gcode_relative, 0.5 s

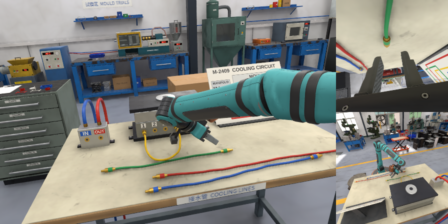R 700 102 921, 9 -74 -67, 99 12 0, 30. Camera -12 447 1344, 91 -22 -36, -27 -96 -7

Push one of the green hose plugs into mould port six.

G91 G1 X-1.8 Y-37.5 Z-30.9 A-0.1 B0.0 C-0.5 S33.3
